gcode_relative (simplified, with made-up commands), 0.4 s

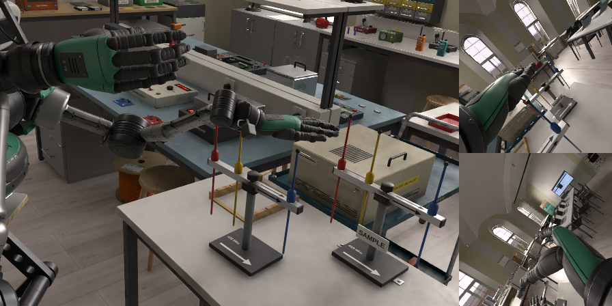R 441 -199 682, 76 63 15, 62 -77 10, 96, tips 15 -12 123, 21 106 124, 4 106 125, -13 107 122, -28 104 102. L 718 131 360, 47 12 -87, -84 -23 -49, 29, tips 56 -104 74, 26 -141 100, 5 -153 102, -17 -144 98, -40 -122 85. Base. Camera 558 -868 822, 0 91 -42, 100 4 7

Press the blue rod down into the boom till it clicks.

T2 G91 G1 X-83.7 Y-21.7 Z4.5 A0.0 B0.0 C0.0 S29.1
